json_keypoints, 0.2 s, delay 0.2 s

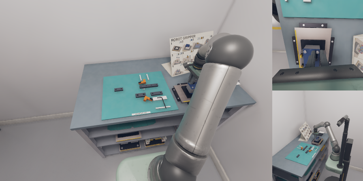R 516 -318 106, 0 0 -100, 99 11 0, 15. Base. Head -9 49. Camera 10 138 660, 65 -10 -75, -15 -99 0
{"arm": {"points": [517.0, -318.0, 226.4, 499.3, -319.9, 106.4, 533.6, -316.2, 106.3]}, "base": [0.0, 0.0, 0.000], "head": [-0.152, 0.850]}

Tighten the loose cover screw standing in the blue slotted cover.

{"arm": {"points": [515.8, -318.0, 219.2, 506.7, -320.8, 99.2, 525.9, -315.3, 99.3]}, "base": [0.0, 0.1, 0.000], "head": [-0.154, 0.849]}
